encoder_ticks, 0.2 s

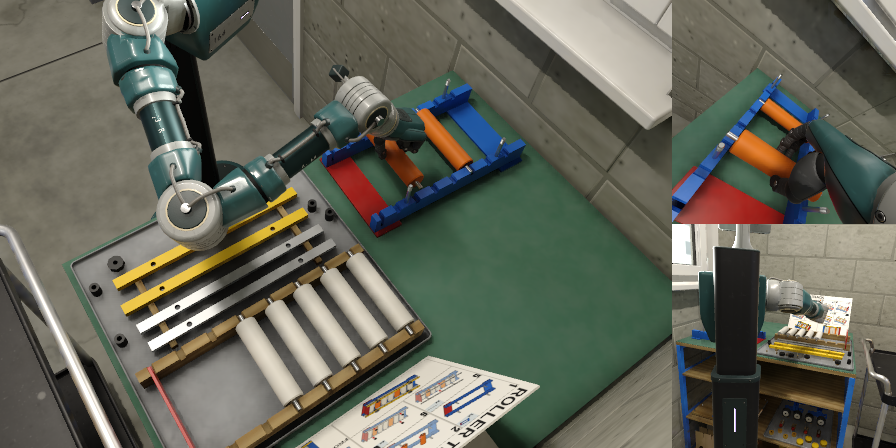R joints 69 36 -68 112 74 -68 6, 480 36 98, -1 0 -100, 41 91 -1, 31, tips 15 23 124, 24 69 125, 6 69 125, -10 43 56, -22 42 51. Torso joints 637. Base. Camera 746 -657 1013, -25 45 -86, 83 55 5
2830,2460,1272,3323,2886,1276,2114,31,15,23,124,24,69,125,6,69,125,-10,43,56,-22,42,51,637,0,0,2048

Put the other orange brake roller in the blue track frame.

2808,2463,1264,3323,2865,1295,2107,16,18,52,115,22,55,121,6,55,120,-10,43,56,-21,41,51,637,0,0,2048
